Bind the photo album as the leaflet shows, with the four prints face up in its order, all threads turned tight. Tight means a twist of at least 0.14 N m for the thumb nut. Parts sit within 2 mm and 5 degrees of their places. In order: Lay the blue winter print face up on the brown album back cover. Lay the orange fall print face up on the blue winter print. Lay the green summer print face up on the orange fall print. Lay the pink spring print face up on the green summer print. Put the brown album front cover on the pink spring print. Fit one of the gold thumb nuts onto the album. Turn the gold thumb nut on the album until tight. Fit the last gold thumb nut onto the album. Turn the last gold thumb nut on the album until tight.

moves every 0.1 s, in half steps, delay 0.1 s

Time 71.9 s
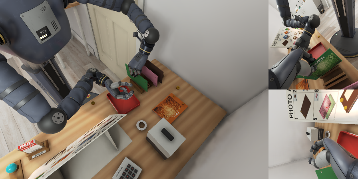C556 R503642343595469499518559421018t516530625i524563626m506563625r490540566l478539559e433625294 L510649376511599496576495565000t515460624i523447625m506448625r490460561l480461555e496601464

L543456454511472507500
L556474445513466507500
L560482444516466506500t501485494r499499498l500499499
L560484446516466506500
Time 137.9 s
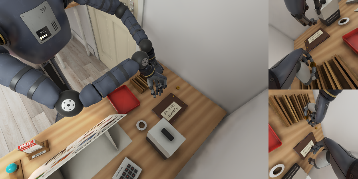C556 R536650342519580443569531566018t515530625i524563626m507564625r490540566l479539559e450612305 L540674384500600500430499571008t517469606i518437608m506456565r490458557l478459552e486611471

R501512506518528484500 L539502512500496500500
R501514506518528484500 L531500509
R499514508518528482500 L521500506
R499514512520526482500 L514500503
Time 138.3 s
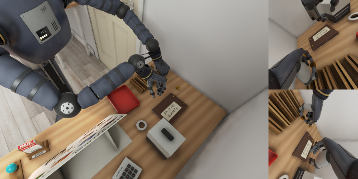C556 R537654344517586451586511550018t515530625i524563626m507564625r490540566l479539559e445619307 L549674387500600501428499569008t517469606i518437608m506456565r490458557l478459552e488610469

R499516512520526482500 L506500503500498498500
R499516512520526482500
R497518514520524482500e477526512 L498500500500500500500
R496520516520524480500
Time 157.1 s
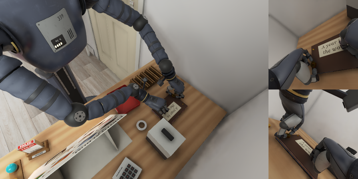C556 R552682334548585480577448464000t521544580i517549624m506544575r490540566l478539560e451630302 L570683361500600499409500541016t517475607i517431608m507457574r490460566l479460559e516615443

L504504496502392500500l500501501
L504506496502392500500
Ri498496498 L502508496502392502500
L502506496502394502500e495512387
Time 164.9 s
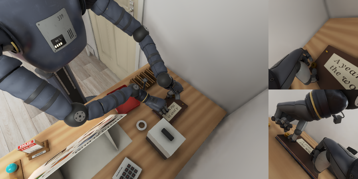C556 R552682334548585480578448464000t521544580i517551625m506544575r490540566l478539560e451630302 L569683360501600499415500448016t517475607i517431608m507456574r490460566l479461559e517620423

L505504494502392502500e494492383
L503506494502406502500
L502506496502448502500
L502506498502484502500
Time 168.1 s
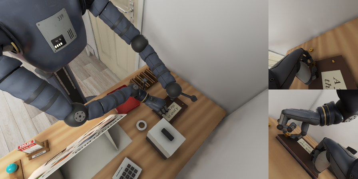C556 R551682334548585479577448464000t521544580i516552626m506544575r490540566l478539560e451630302 L569683360500600500450500414007t519468606i518437608m507456568r490460560l479460555e515621403

Ri499496498 L506506499500608500500t501480488i505522486m500500497r500499497l500500498e515490612
Ri499496498 L506506499500612502500t501481489i504521487m500500497l500499498
L506506497500612502500t501482489i504520487l500499498
Ri499496498 L506506497500610500500t501482490m500499498r499499499e513458592
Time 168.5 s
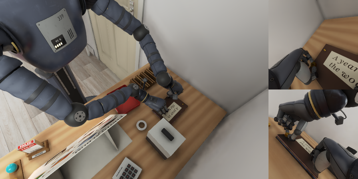C556 R551682334548585479577448464000t521544580i516552626m506544575r490540566l478539560e451630302 L569683360500600500401500486007t518469607i518437609m507456564r491459557l478459552e517618431

L506506497500610500500t501483490i504519488
L504506496500608502500t501485492i504517490r499499499
R497534490i499496498 L504506496500592502500t501484491i504518489r500499499
L503506494498574502500e525450515
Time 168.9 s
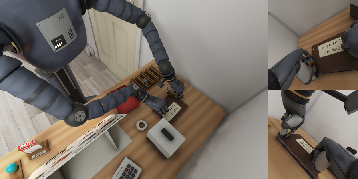C556 R552682334548585479577448464000t521544580i517551625m506544575r490540566l478539560e451630302 L570683360500600501419500559008t518469607i518437608m507455563r490458556l478458551e521608444

L503506494500566502500r500499499
Ri500495498 L502506496500560502500
L502506496500552502500
L502506496500548500500
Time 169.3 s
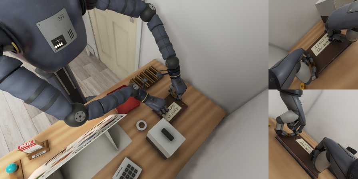C556 R552682334548585479577448464000t521544580i517551625m506544575r490540566l478539560e451630302 L570684360500600500449500586008t518469607i518437608m507455563r490457556l478458551e525600443

L504506496500548500500
L504506496502550500500
L504506496502560500500e489540471
L504506496500572500500e487552452
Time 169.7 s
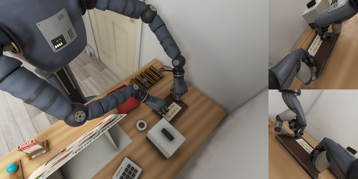C556 R552682334548585479577448464000t521544580i517551625m506544575r490540566l478539560e451630302 L570684360501600501484499599008t519469607i518438608m507455563r490457556l478458551e526600440

L502506496500578502500e491544433
L502506496500582502500
Ri500495498 L502506496500584500500
L502506498500566500500
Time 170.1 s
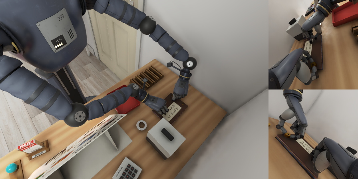C556 R552682334548585479577448464000t521544580i517551625m506544575r490540566l478539560e451630302 L570684359500600500541500591008t519469606i518438608m507455563r490457556l478458551e525608426

L502504498502532500500
hold
L504504498502502500500
hold
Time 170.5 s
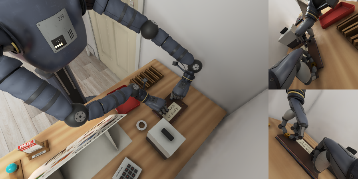C556 R552682334548585479577448464000t521544580i517551625m506544575r490540566l478539560e451630302 L570684359500600500560501580008t519469606i518438608m507455563r490457556l478458551e526607413

Lt500484492
hold
Lt500491496i502509495
L504506498500498500500t501500500i500501500
L504506498500494500500t500502500i500499500
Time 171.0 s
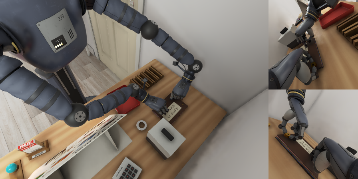C556 R552682334548585479577448464000t521544580i517551625m506544575r490540566l478539560e451630302 L570684359500600500560500580008t519469607i518438608m507455563r490457556l478458551e526607412

L504506500502488498500t500503501i500497500
L504506498502472498500t499504500i499496500
L504504500500452500500t499506501i499494500m500501503r500501502l500501502
L506504501500434500500m500501506r500503503l500501504
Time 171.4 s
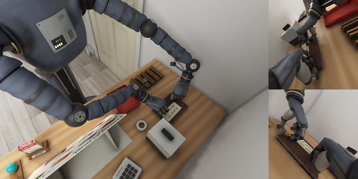C556 R552682334548585479577448464000t521544580i517551625m506544575r490540566l478539560e451630302 L570684359500600500547500588014t518473607i517434609m507455563r490457556l478458551e526608418

L506504503500420500500t499501499i500498499r500502506l500501503e487498593
L506504501500416500500m500500506r500501504l501501505
L504504500500424500500m500500506
L502502498498436500500r500500502l501501504
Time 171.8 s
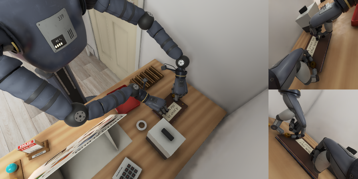C556 R552682334548585479577448464000t521544580i517551625m506544575r490540566l478539560e451630302 L570684360500600501491499600017t517476606i517431608m507456570r490460561l478460556e523608437

L502504498498440502500r500500502e491496531
L502504498500440502500r500500502
L502504498500440500500r500500502l500500501
L504504498500440500500r500500502
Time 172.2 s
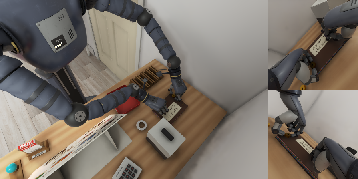C556 R552682334548585479577448464000t521544580i517551625m506544575r490540566l478539560e451630302 L570684360500600500444500583017t517475606i517431608m507456574r490460564l479461559e520608445

Ri500496498 L504504498500438502500r500500502
Ri500496498 L506504499502424500500
Ri500496498 L506504499502408500500
Ri500496498 L504504498500398500500
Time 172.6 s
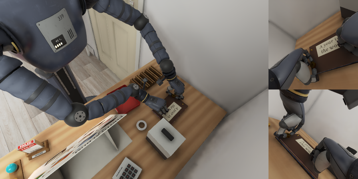C556 R552682334548585479577448464000t521544580i517551625m506544575r490540566l478539560e451630302 L570684360499600500409499540017t517475606i517431608m507456574r490460566l479461560e515617441

Ri500496498 L504504498500394500500e481548428
Ri500496498 L502504498502394500500
Ri500496498 L502504498504394500500
Ri500496498 L502506496504392500500e491520389
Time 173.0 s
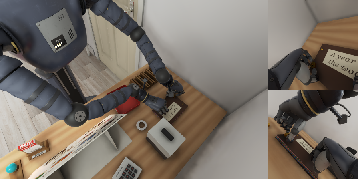C556 R552682334548585479577448464000t521544580i517551625m506544575r490540566l478539560e451630302 L569684360500600499404500473017t517475606i517431608m507456574r490460566l479461560e512624429

Ri500496498 L502504496502392500500
L502504496502394502500
L502504496502396502500
L501504494502430502500
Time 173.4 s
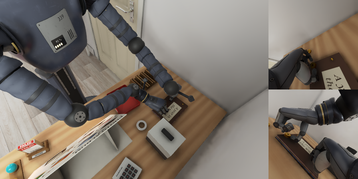C556 R552682334548585479577448464000t521544580i517551625m506544575r490540566l478539560e451630302 L569684360501600499452499412017t517475606i517431608m507456574r490460566l479461560e510627406

L500504496502472502500
Ri500496498
Ri500496498
hold
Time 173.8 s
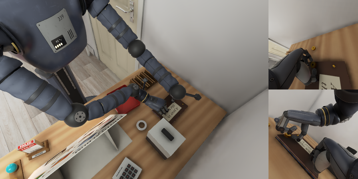C556 R552682334548585479577448464000t521544580i517551625m506544575r490540566l478539560e451630302 L569684360500600500473500404017t517475606i517431608m507456574r490460566l479461560e511623395

L504504496
hold
L502502498
hold
hold
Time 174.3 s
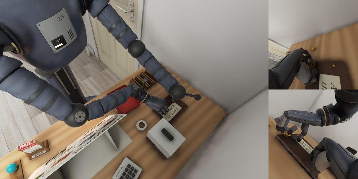C556 R552682334548585479577448464000t521544580i517551625m506544575r490540566l478539560e451630302 L569684359500600500473500404017t517475606i517431608m507456574r490460566l479461560e511623395

hold
Lt500494500i500505500
L504506498500502500500t500490500
Li500505500
L504504498500504500500t500499500i500505500
Lt501501499i501505498
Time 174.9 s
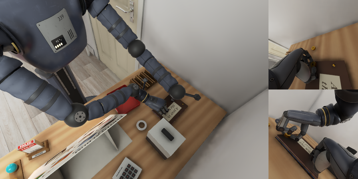C556 R552682334548585479577448464000t521544580i517551625m506544575r490540566l478539560e451630302 L569684359500600500472500404008t517469607i517435608m507456574r490460566l479461560e510624396

L504504498502502502500t501492495i502513493m500500498r500500498l500500498
L504504498502504502500t502482490i504518488m500500497r500500497l501500497
L504504496500508500500t502480489i504519488m500500497
L504504496500520500500t503477488i505522487m500500497r500500497l501499497
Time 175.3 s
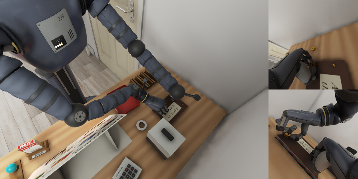C556 R552682334548585479577448464000t521544580i517551625m506544575r490540566l478539560e451630302 L569684360500600500469500405007t518469606i518437607m507456572r490460564l479461558e511624396

L504504498500538500500m500500497r500500497e502510542
L506504499500568500500t502478487m500500497l500500498
L506506499500594502500t502479487m500500497r500500497l500500498
L506506499500608502500t502480488i505521487m500500497l500500498e508500615
